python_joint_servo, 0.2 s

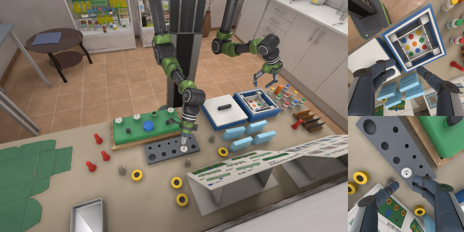R joints -17 27 70 -26 -65 -138, 673 -90 122, 0 -1 -100, -93 36 0, 28, tips 0 -23 146, 12 22 146, -12 22 147. L joints 20 -6 129 -29 -93 -141, 397 391 217, 0 0 -100, 37 93 0, 44, tips 0 31 145, 12 -30 147, -12 -30 147. Torso joints 773. Base. Camera 1077 -208 814, -62 9 -78, 9 99 4
right.servo_j([-0.289, 0.467, 1.214, -0.451, -1.136, -2.412])
right.gripper.move(0.028)
right.move_thumb(0.000, -0.023, 0.146)
right.move_index(0.012, 0.022, 0.146)
right.move_middle(-0.012, 0.022, 0.147)
left.servo_j([0.344, -0.107, 2.250, -0.503, -1.627, -2.462])
left.gripper.move(0.044)
left.move_thumb(0.000, 0.031, 0.145)
left.move_index(0.012, -0.030, 0.147)
left.move_middle(-0.012, -0.030, 0.147)
torso.move(0.773)
base.move(0.000, 0.000, 0.000)

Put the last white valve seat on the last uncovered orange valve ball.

right.servo_j([-0.293, 0.474, 1.172, -0.456, -1.095, -2.392])
right.move_thumb(0.000, -0.022, 0.146)
right.move_index(0.012, 0.022, 0.147)
right.move_middle(-0.012, 0.023, 0.147)
left.servo_j([0.344, -0.107, 2.251, -0.503, -1.627, -2.462])
left.move_index(0.012, -0.031, 0.147)
left.move_middle(-0.012, -0.031, 0.147)
